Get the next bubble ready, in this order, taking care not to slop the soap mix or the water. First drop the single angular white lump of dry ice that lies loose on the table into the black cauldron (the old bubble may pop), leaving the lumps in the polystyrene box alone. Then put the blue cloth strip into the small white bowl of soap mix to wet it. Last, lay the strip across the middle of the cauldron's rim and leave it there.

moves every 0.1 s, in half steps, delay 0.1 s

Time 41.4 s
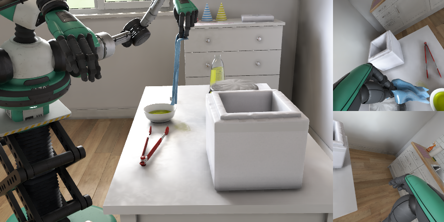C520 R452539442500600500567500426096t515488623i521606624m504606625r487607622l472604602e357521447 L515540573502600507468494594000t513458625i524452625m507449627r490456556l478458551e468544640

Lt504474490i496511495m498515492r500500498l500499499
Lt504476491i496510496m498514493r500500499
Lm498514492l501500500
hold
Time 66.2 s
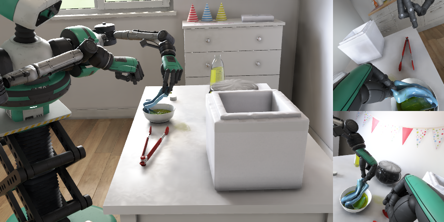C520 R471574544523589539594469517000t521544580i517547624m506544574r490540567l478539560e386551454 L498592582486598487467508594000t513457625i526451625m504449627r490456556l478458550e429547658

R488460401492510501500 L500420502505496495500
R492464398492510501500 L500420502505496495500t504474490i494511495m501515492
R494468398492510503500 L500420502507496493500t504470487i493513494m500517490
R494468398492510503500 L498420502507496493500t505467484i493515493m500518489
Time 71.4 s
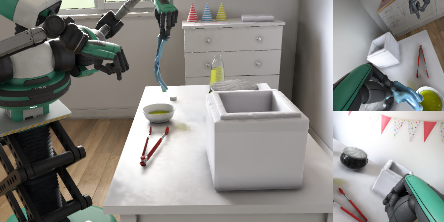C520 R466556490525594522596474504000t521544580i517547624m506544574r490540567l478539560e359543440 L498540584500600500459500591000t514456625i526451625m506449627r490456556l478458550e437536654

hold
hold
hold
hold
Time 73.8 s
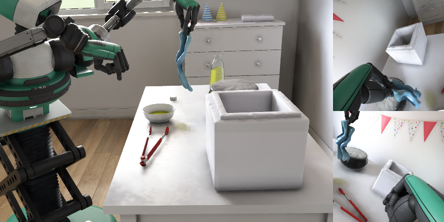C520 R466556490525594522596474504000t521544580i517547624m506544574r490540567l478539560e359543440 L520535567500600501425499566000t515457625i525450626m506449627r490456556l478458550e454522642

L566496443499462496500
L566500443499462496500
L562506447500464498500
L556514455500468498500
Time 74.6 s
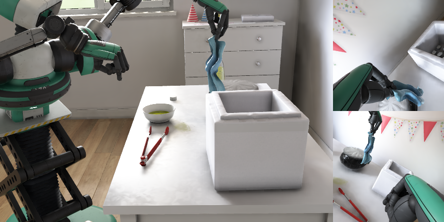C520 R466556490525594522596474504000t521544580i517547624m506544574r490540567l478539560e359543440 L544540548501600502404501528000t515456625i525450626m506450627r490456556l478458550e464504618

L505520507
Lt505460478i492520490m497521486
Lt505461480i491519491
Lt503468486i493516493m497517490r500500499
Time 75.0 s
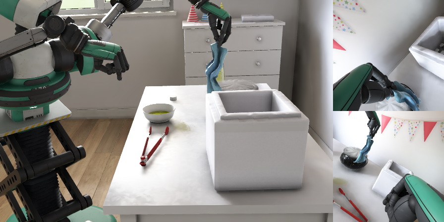C520 R466556491525594522596474504000t521544580i517547624m506544574r490540567l478539560e359543440 L546544549501600501404501527000t515457625i526450626m507449627r490456556l478458550e464505619

Lt502477491i495512495m498513492
hold
hold
L498498502
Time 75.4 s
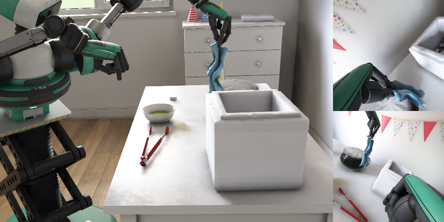C520 R466556490525594522596474504000t521544580i517547624m506544574r490540567l478539560e359543440 L546544549502600501404501527000t516457626i526450626m508449628r490457555l478458550e464505619

Lr500500501
hold
hold
hold
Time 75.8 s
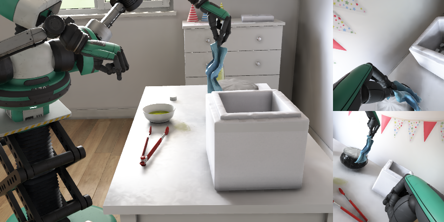C520 R466556490525594522596474504000t521544580i517547624m506544574r490540567l478539560e359543440 L546544550502600501404501527000t516457626i527450626m508449628r490457556l478458550e464505619

hold
L500498500
hold
hold
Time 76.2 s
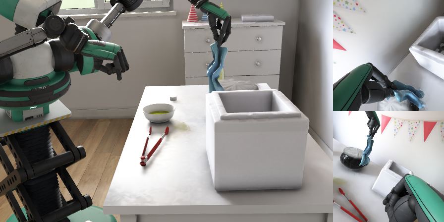C520 R466556490525594522596474504000t521544580i517547624m506544574r490540567l478539560e359543440 L546544550502600501404501527000t516457626i527450626m508449628r490457556l478458550e464505619

hold
hold
hold
hold
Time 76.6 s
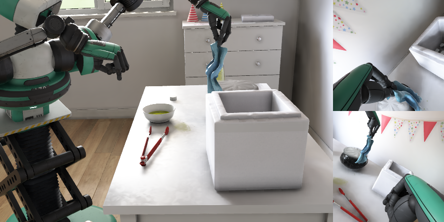C520 R466556490525594522596474504000t521544580i517547624m506544574r490540567l478539560e359543440 L546544550502600501404501527000t516457626i527450626m508449628r490457556l478458550e464505619

hold
hold
hold
hold
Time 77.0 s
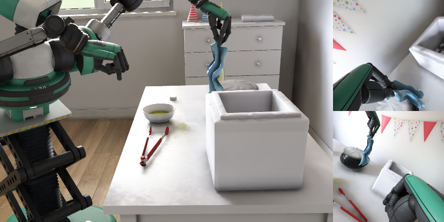C520 R466556490525594522596474504000t521544580i517547624m506544574r490540567l478539560e359543440 L546544550502600501404501527000t516457626i527450626m508449628r490457556l478458550e464505619

hold
hold
hold
hold
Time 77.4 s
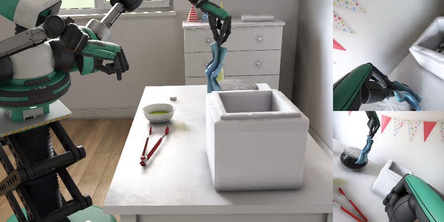C520 R466556490525594522596474504000t521544580i517547624m506544574r490540567l478539560e359543440 L546544550502600501404501527000t516457626i527450626m508449628r490457556l478458550e464505619

hold
hold
hold
hold
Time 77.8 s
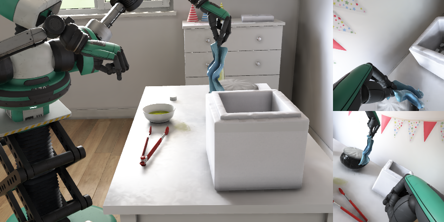C520 R466556490525594522596474504000t521544580i517547624m506544574r490540567l478539560e359543440 L546544550502600501404501527000t516457626i527450626m508449628r490457556l478458550e464505619

hold
hold
hold
hold
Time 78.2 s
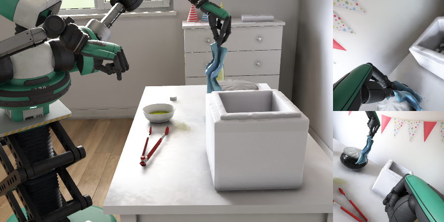C520 R466556490525594522596474504000t521544580i517547624m506544574r490540567l478539560e359543440 L546544550502600501404501527000t516457626i527450626m508449628r490457556l478458550e464505619

hold
hold
L510506513
L521514527
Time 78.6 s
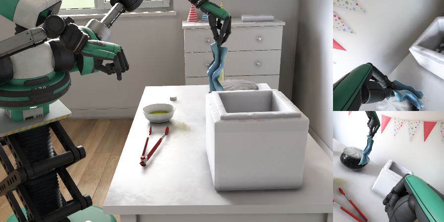C520 R466556490525594522596474504000t521544580i517547624m506544574r490540567l478539560e359543440 L546544550502600501404501527000t516457626i527450626m508449628r490457556l478458550e464505619

L534522545
L543528556500502502500
L548532561
L549534563500502500500t502472488i493513494m496515491e513530518
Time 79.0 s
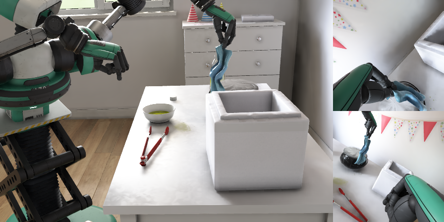C520 R466556490525594522596474504000t521544580i517547624m506544574r490540567l478539560e359543440 L552548558501600501404501528000t516457626i527450626m508449628r490457556l478458550e467510622

L548536561500502500500t502469486i492515494m496517490
L546538559t503465483i492517492m496519488
L543542556t504461480i491519491m496521487
L540542550500502500500t505458477i490519490m496523485
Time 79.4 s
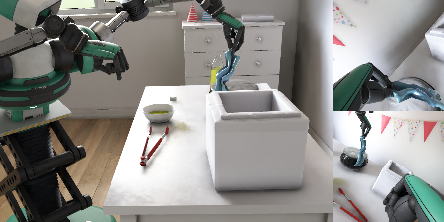C520 R466556490525594522596474504000t521544580i517547624m506544574r490540567l478539560e359543440 L563556571501600501404500529000t515457625i528451625m507449628r490457556l478458550e470517626

L538542545t506457475i490520489m497524484
L535542541i490521489
L533544541502502500500
L533546539t505464481i492519491m498520487r499500499
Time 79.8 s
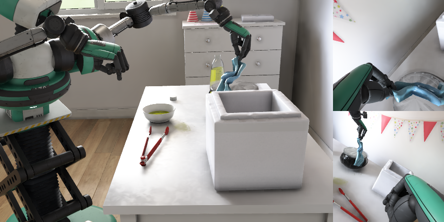C520 R466556490525594522596474504000t521544580i517547624m506544574r490540567l478539560e359543440 L570564579500600501405500530000t515456625i526450626m506449627r490457556l478458550e473525627

L535546539t504471487i494515493m498517490e515522494
L534546537t503478491i495512495m499514493e515522492
L530544534500502500500t503476490i495514494m499515492
L525542530t504471487i497519492m499516490
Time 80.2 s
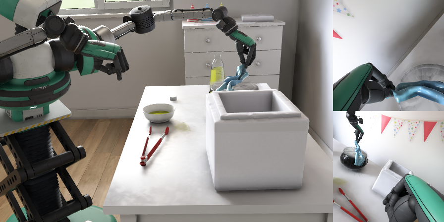C520 R466556490525594522596474504000t521544580i517547624m506544574r490540567l478539560e359543440 L578575589500600501405500531000t514456625i522447627m506449627r489457555l478458550e477530626

L520536523t502477491i496515494m501513493
L513532516
L508530509
L505526505m503510494
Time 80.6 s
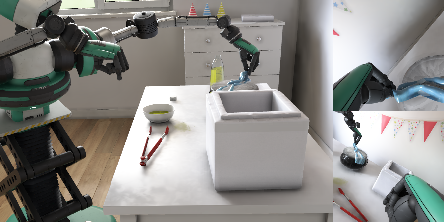C520 R466556490525594522596474504000t521544580i517547624m506544574r490540567l478539560e359543440 L583583594500600501405499532000t515457625i525448626m502452626r489457555l478458550e479536625

L503516504
hold
hold
hold
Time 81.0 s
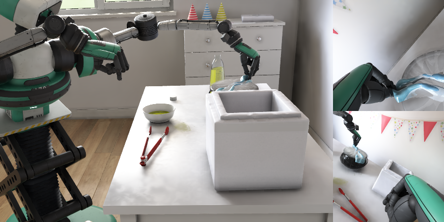C520 R466556490525594522596474504000t521544580i517547624m506544574r490540567l478539560e359543440 L583587595500600501405500532000t515457625i525448626m502452626r489457555l478458550e480537625

hold
hold
hold
hold
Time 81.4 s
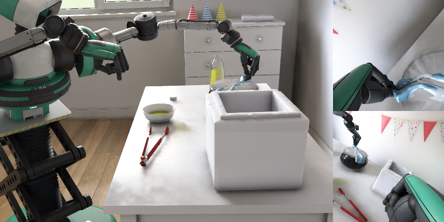C520 R466556490525594522596474504000t521544580i517547624m506544574r490540567l478539560e359543440 L583587595500600501405500532000t515457625i525448626m502452626r489457555l478458550e480537625

hold
hold
hold
L502500502
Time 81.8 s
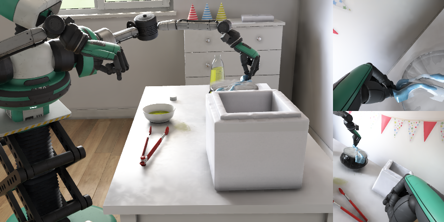C520 R466556490525594522596474504000t521544580i517547624m506544574r490540567l478539560e359543440 L583587595500600501405500532000t515457625i525448626m502452626r489457555l478458550e480537625

L503500504
L503500506
L505498505i496514494r500500501l500500501
Lt501487495i498506497m504502496r500501502
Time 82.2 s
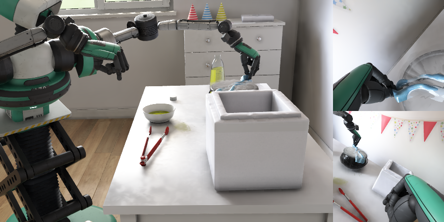C520 R466556490525594522596474504000t521544580i517547624m506544574r490540567l478539560e359543440 L584587595500600501405500532000t515457625i525448626m502452626r489457555l478458550e480537625

Lt500507499i500492500m504489499r500501503l501502505
Lt500521499i497481500m503479499r500502508l501503506
Lt499525499i497481499m502478499r500502505l501502507
Lt499520500i498485499m501484500r500501503
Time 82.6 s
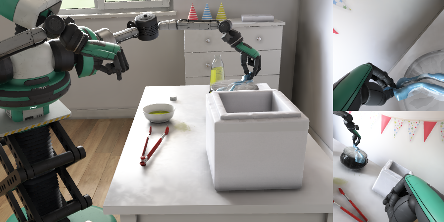C520 R466556490525594522596474504000t521544580i517547624m506544574r490540567l478539560e359543440 L584587596500600501405500532003t516460624i525442626m506443625r490458559l478460554e480537624

Lt500508500i499494500m500494500r500500502
Li500499500l501500502
Lm500501500r500500502
Lt500499500r500500502
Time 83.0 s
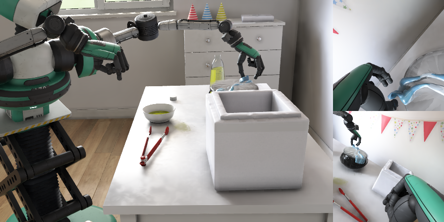C520 R466556490525594522596474504000t521544580i517547624m506544574r490540567l478539560e359543440 L584587596500600501405500532036t515479624i523428625m506427625r490459564l478461559e480537624

L500500502
Lr500501501
hold
hold
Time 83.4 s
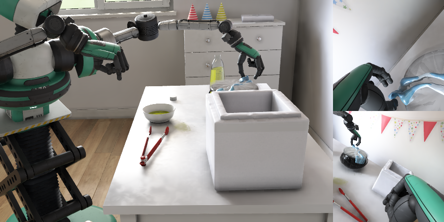C520 R466556490525594522596474504000t521544580i517547624m506544574r490540567l478539560e359543440 L585587596500600501405500532035t515478624i524428625m506428625r490459565l479461560e480537624

L500498502
hold
L502496502
L503484504
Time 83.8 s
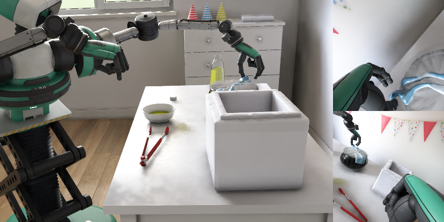C520 R466556490525594522596474504000t521544580i517547624m506544574r490540567l478539560e359543440 L585587596500600501405500532035t515478624i524428625m506428625r490460566l479461560e480537624

L505472505
L505462507
L506458509t500503500i500497500m500497500
L504454510500500498500
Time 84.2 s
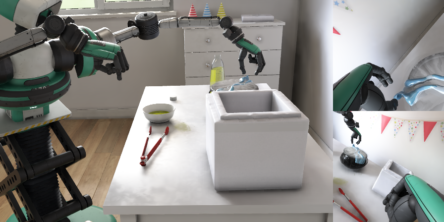C520 R466556490525594522596474504000t521544580i517547624m506544574r490540567l478539560e359543440 L586582597500600501405500532035t515478624i524428625m506428625r490460566l479461560e481535622

L499450508499500496500i500498500
L493434509499500494500t500501500
L489420510499500492500
L488416512498500490500
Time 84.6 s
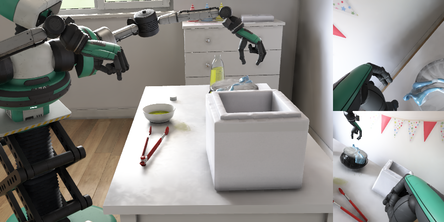C520 R466556490525594522596474504000t521544580i517547624m506544574r490540567l478539560e359543440 L586573599502600501405502532040t515481624i524426625m506425625r490460566l479461560e480533622

L486420512496500490500e482476513
L489436508497500492500e485478508
L493454505
L496478503500500498500
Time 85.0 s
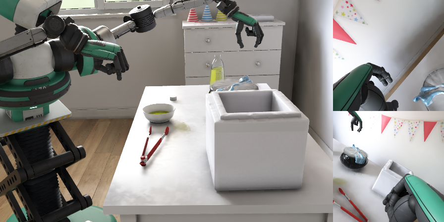C520 R466556490525594522596474504000t521544580i517547624m506544574r490540567l478539560e359543440 L584555601510600499406509531040t515481624i524426625m506425625r490460566l479461560e476528625

R500500500
L500500500
hold
hold
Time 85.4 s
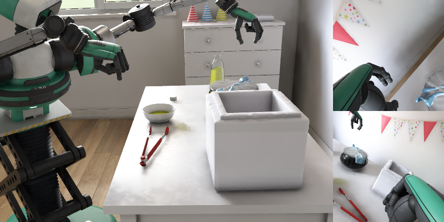C520 R466556490525594522596474504000t521544580i517547624m506544574r490540567l478539560e359543440 L583552601510599499406510531040t515481624i524426625m506425625r490460566l479461560e476527625

hold
hold
hold
hold
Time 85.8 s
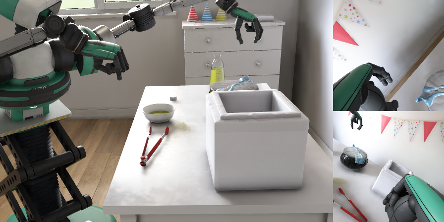C520 R466556490525594522596474504000t521544580i517547624m506544574r490540567l478539560e359543440 L583552601510599499406510531040t515481624i524426625m506425625r490460566l479461560e476527625

hold
hold
hold
hold
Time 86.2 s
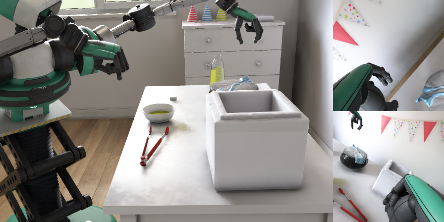C520 R466556490525594522596474504000t521544580i517547624m506544574r490540567l478539560e359543440 L583552601510599499406510531040t515481624i524426625m506425625r490460566l479461560e476527625

hold
hold
hold
hold
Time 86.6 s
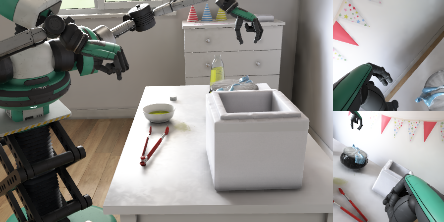C520 R466556490525594522596474504000t521544580i517547624m506544574r490540567l478539560e359543440 L583552601510599499406510531040t515481624i524426625m506425625r490460566l479461560e476527625

hold
hold
hold
hold
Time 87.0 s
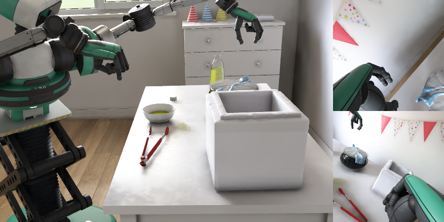C520 R466556490525594522596474504000t521544580i517547624m506544574r490540567l478539560e359543440 L583552601510599499406510531040t515481624i524426625m506425625r490460566l479461560e476527625

hold
hold
hold
hold
